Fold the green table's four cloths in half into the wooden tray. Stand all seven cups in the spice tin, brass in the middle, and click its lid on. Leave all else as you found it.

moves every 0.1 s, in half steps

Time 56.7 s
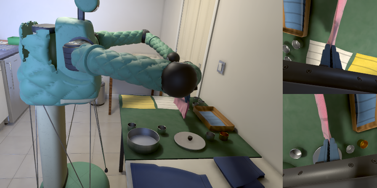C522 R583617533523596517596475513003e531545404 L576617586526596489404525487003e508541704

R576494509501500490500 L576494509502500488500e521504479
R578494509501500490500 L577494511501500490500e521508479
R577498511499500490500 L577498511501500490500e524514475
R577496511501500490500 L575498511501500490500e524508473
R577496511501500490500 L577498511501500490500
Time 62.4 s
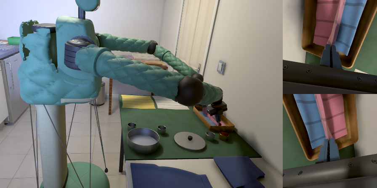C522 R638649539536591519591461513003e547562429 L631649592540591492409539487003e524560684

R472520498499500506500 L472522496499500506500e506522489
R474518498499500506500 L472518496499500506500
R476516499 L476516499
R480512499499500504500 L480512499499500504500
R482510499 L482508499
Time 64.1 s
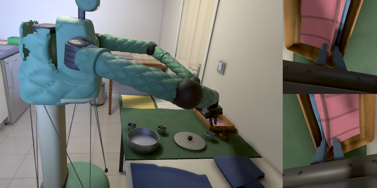C522 R632655538532593518593466513016e546564427 L625655591535593491407534487016e523563685

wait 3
R496492501 L496492499
R496486501 L496486499
R494474499500500502500 L494474501
R492466499499500504500 L492466501500500502500
R488456500499500506508 L490456501499500506509
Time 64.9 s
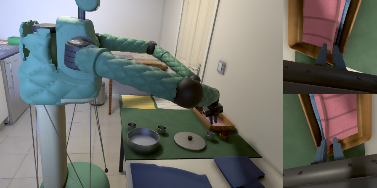C522 R631651538531593518593467513016e546562427 L624651591535593491407534487016e523561686

R486450500499500508500 L486450500499500508500
R482442497499500510518e507478509 L482444499499500510519
R478440497498500512500e505476507 L476440499498500512500
R478450499499500510500e507486511 L478452499498500512500
R486474500499500506500e508498513 L488472500
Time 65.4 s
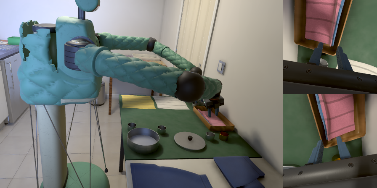C522 R627638537523596517596475513034e545556425 L619638591527596490404525487035e522554688

R494492501 L496492499e510506485
hold
hold
hold
hold
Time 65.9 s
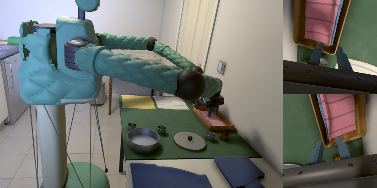C522 R627638537522596517596476513034e545554425 L619638590526596490404524487035e522554687

R496496501 L496496501
hold
hold
R498498500
hold
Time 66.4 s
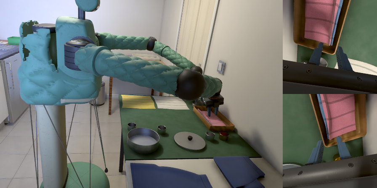C522 R626638537522596517596476513034e545554425 L619638590526596490404524487035e522554687

R496496501500500500516 L495498503498500500516
R488494510500500502500 L488496510498500502500
R481492522499500504500 L479492521
R469490534499500504500 L469490532499500504500
R459488545497500506500 L459490545499500506500
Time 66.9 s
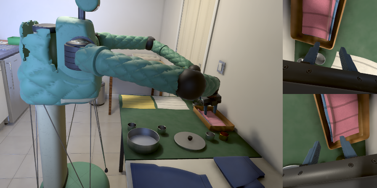C522 R623637541520596517597478513050e546554426 L616637594524596489404523486051e519553692

R450488556497500508500 L452490556499500508500
R444490567499500510500 L444490565499500510500
R440494568499500510500 L442494571499500510500
R442496571499500508500e517512539 L444496571499500510500e459500545
R444498571499500508500e524512558 L446498571499500510500
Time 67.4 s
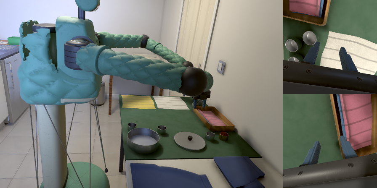C522 R608636558512598516598486513050e551554435 L601636612516598488402514486051e507552706

R445500573499500508500e527510566 L448500569499500510500
R445504573499500508500e525512566 L448504571499500508500e456510540
R447506573499500508500 L447508573499500508500
R450504572499500508500 L452502572499500508500
R448514569499500508500 L450514570501500508500
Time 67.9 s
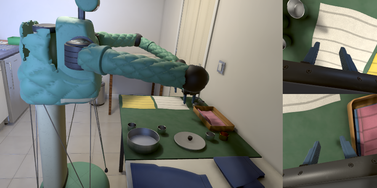C522 R595638578505599514599493514050e556555450 L588638632509599486401507486051e492552719

R450514570501500506500 L452512570501500506500
R452516570501500506500 L452516570499500506500
R450522568499500506500 L450522570499500506500e456508528
R450528566499500506500e514526575 L450528566499500506500e458510522
R455540558499500504500 L457538559501500506500
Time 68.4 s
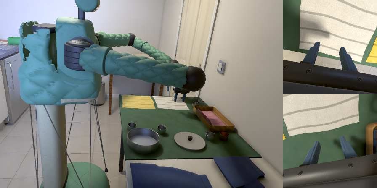C522 R582644597499599514599499514050e560560466 L576644650504599486401502486051e476554729

R463550551499500504500 L461552551
R473560533 L473558533500500502500
R483556518 L483554518
R491546505 L491544505
R494534499 L494534499
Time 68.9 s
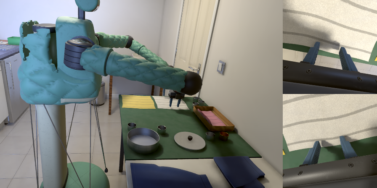C522 R578659603498599513599500513050e560569475 L571659657502599486401500486051e471559731

R498518498 L498520498
R496512499 L498512500
R498508500 L498506500
R498506500 L498504498
L498504498
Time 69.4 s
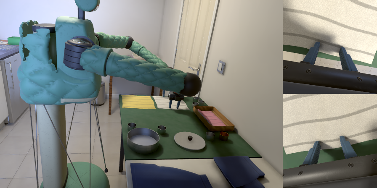C522 R577661603498599513599500514050e560571476 L571661657502599486401500486051e471561731

hold
hold
R498502498502500500493 L498504498500500500492
hold
hold
hold
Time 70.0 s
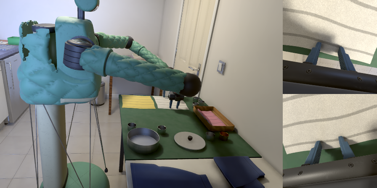C522 R577661603498599514599500514044e560571475 L571661657502599486401500486044e472561731

R498502498500500500495 L498504498500500500495
hold
hold
hold
R500502498500500500493 L498504498500500500493
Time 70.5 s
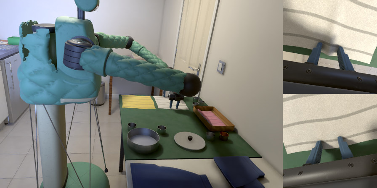C522 R577661603498599514599500514040e560571475 L571661657502599486401500486040e472561731

hold
hold
R498502498
R498502498500500500495 L496504497500500500495
hold
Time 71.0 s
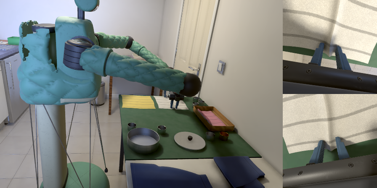C522 R577661603498599514599500514030e560571475 L571661657502599486401500486030e472561731

hold
hold
R498502498500500500494 L498504500500500500493
hold
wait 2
R498502498500500500494 L498504498500500500494
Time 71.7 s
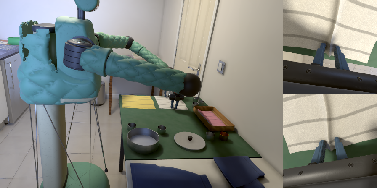C522 R577661603498599514599500514025e560571476 L571661657502599486401500486024e472561731

hold
hold
hold
R498502498500500500492 L496504499500500500492
hold
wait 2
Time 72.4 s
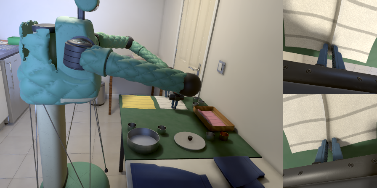C522 R577661603498599513599500514013e560571476 L571661657502599486401500486013e472561731

R498502498500500500494 L498504498500500500494
R498502498500500500494 L498504498500500500494
hold
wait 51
R500490498 L498492498e513494494
R503476496 L500478498e513492494
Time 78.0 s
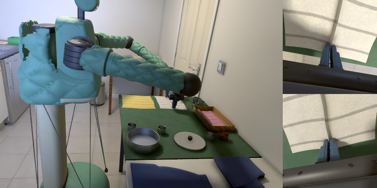C522 R577661603498599513599500514003e560571476 L571661657502599486401500486003e472560731

R505456497502500500495 L505458497500500500495
R505442493 L505442495
R512428490 L509426491
R516420486500500498500e504460501 L516420486
R523418481 L523416481502500498500
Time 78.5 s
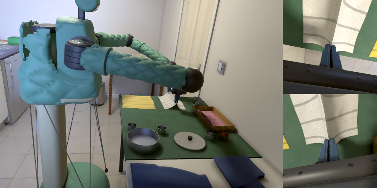C522 R580646602498599514599500514003e561563472 L574647655502599486401500486003e472555731

R528422474499500496500 L526422473503500496500
R529430466499500494500 L529428468501500492500
R534430462501500490500e499484490 L532432462501500490500e535478481
R536440457501500490500e496472469 L536438457501500490500
R541448449501500490500 L541446449501500490500
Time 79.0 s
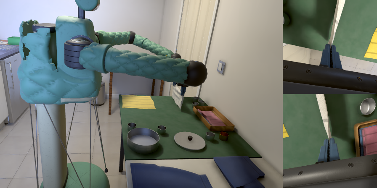C522 R589629594504599514599494514003e560552464 L582629647508599487401506486003e477549728

R546458444501500490500 L544460444501500490500e558488464
R547466440501500490500 L547464442501500490500e560488462
R547474438501500490500 L547472438501500490500e562496458
R547472436502500488500 L545474436501500490500e563496456
R544482433501500490500 L545482436502500488500e563498452
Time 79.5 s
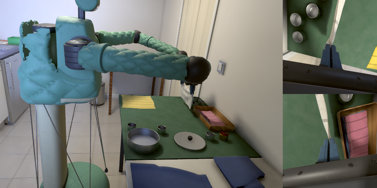C522 R601621579513598516598485514003e556546451 L594621632516598488402514487003e490545720

R548478434501500490500 L548478434502500488500e561500452
R548482434501500490500 L548482434501500490500e559502452
R550484434502500488500 L548484434501500490500
R551490438502500488500 L551488438502500488500
R555490439502500488500 L553488439502500486500
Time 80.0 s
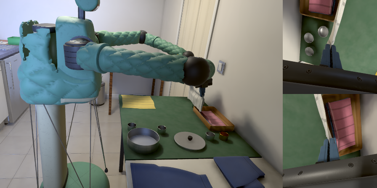C522 R614617562522596517596476513003e552545438 L608617616525596489404524487003e503544709

R557492441502500488500 L556492443502500486500
R558494444502500486500 L556494443502500486500
R556498447502500486500 L556496447502500486500
R558498448502500486500 L556498449502500484500e551508440
R561498452502502484500 L559500452502500484500
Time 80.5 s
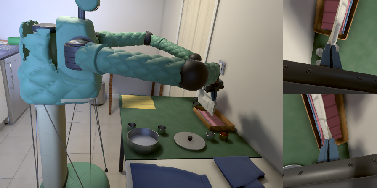C522 R630617548532593519593465513003e548547429 L623617601536593491407535487003e515544696

R565498455501502482500 L563498456502500484500
R567500467502500484500e505514509 L565498467502498484500
R570502479502500484500 L570502477502500484500
R574506494502500486500 L574508494502500486500
R572512506500500488500 L574514506502500488500
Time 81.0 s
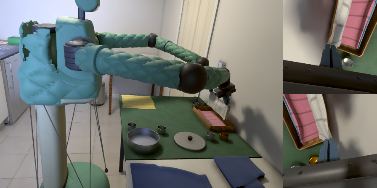C522 R646618540543588520588454512003e548549429 L639618593546588492412545488003e524547684

R559524510501500492500 L559526512501500490500
R539534510 L539534510
R520534505 L519534507
R506526503 L506526503e516524474
R498514502 L499514504
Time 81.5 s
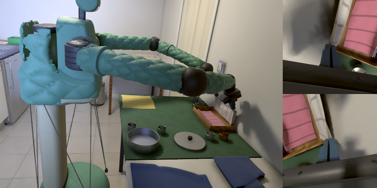C522 R659626541547586521586450512003e550554435 L651626595551586493414550488003e527552679

hold
hold
hold
hold
hold
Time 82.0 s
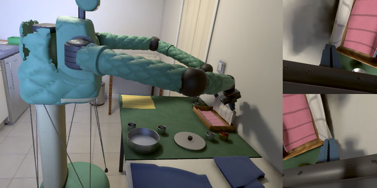C522 R658627542547586521586450512003e551554435 L651627595551586493414550488003e527552679

L498496502
R500494502
L498494502
hold
hold
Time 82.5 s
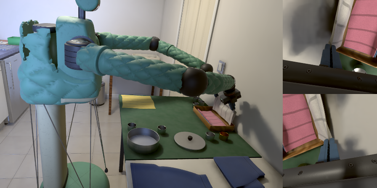C522 R659627542547586521586450512003e551554435 L651627595551586493414550488003e527552679

L498498500
hold
hold
hold
hold
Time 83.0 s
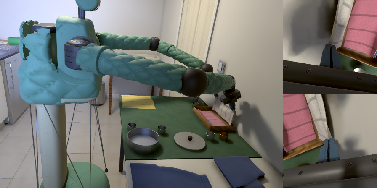C522 R659627542547586521586450512003e551554435 L651627595551586493414550488003e527552679

hold
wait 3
R496500499 L496500499
R494506497 L494506497
R492512497 L492512497
R488516498 L488516498
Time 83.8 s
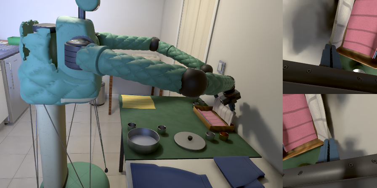C522 R658628541547586521586450512003e550555435 L651629594551586493414550488003e527553678

R482518499 L482518499
R474520498 L476518499
R472518498 L474518498
R472518496 L472518498
R472518498 L472518498
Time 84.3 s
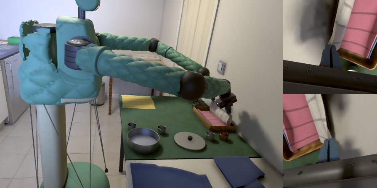C522 R653634540547586521586450512003e549558432 L646634593551586493414550488003e526555681

R474518498e503512506 L472518498
R474518498 L472520496e503520494
R474518496 L474522498e501518496
R472518496 L474516498e503512494
R472522498 L472522498e501522496
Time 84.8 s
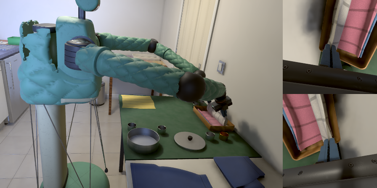C522 R647640540547586521586450512003e548558429 L639640593551586493414550488003e524557683

R472520498 L472520496
R474516498 L474518498
R472520496 L472520498
R472520498 L472518498
R472518498 L472518496
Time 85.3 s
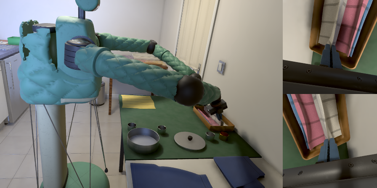C522 R640645539547586521586450512003e546561426 L633646592551586493414550488003e523560685

R472518498 L472520498
R474516496 L472518498
R472516498 L472516498
R474514498 L476514499
R478512499 L478512499
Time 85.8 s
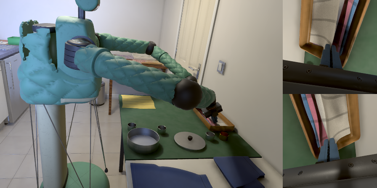C522 R634651538547586521586450512003e544564423 L626651591551586493414550488003e521563688

R482508499 L482508499
R488504498 L486504498
R492502499 L492502499
hold
hold
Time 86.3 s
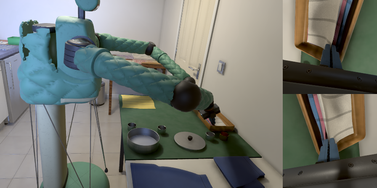C522 R631653537547586521586450512003e543565422 L624653590551586493414550488003e520564688

hold
R492492501 L490494501
R486490500500500500513 L484492500500500500513e505498495
L488492500
R492494499
hold
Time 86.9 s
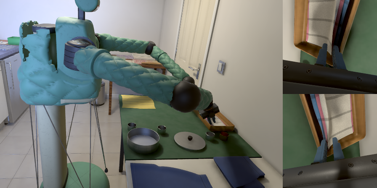C522 R629652537547586521586450512016e543565421 L622652590551586493414550488016e520563689

hold
hold
R498496502 L496496501
R496490501 L494488501
R492480501 L492480501
R488472500498500502500 L488472498497500504500
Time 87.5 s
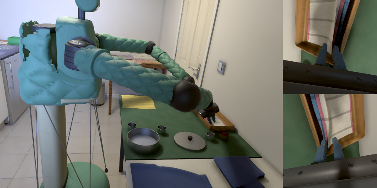C522 R629650537547586521586450512016e542564421 L622650590551586493414550488016e520562689

R486466500497500508509 L486468498497500508509
R484462502498500514500 L484462500498500514500
R484458500497500518513e510474514 L484460500497500518519
R480454499497500522500 L480452497497500520500
R476454499497500522500 L478454499497500522500
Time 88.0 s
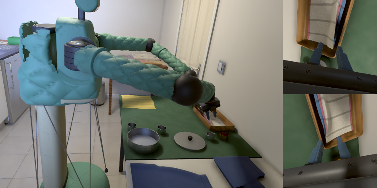C522 R625641536536591519591461513035e543557420 L618641590540591491409539487035e520556690

R482466499498500514500 L484466500498500516500
R492484501 L492484501
R498496502500500502500
hold
hold
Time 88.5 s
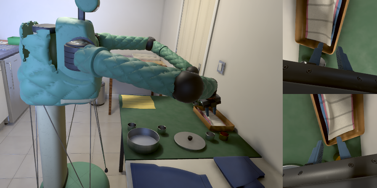C522 R624637536530594518594468513035e543555421 L616637589534594490406532487035e520554690

R485496506500500500516 L485496506500500500516
R470494510500500502500 L470494512500500502500e497500504
R453492518499500504500 L455494518499500504500
R442492522499500506500 L442492522499500506500
R427494530497500508500 L427494530499500508500
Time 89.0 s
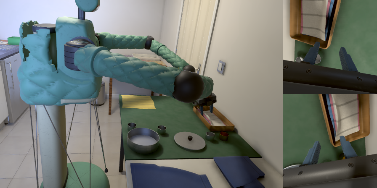C522 R615637539527594518595470513051e543555420 L608637593531594490405530487051e516552696

R418492535497500508500 L421492533499500508500
R412492538499500508500e511498520 L414494538499500508500
R412494538499500508500 L412496538499500510500
R412496538499500510500 L412496538499500510500
R414498536499500510500 L414498536499500508500e458502541
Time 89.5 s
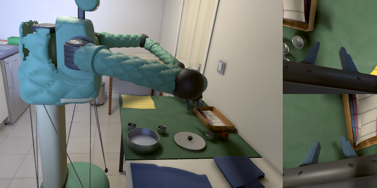C522 R596635548522596517596476513051e544553422 L589636601525596489404524487051e504552709

R414498540499500510500 L416498541499500508500e453500544
R414498540499500508500 L416496541499500510500e452502542
R413500542499500508500 L415498543499500510500e448504543
R418500541499500508500 L418500541499500508500e448506541
R415502545499498508500 L417504543499500508500e444506541
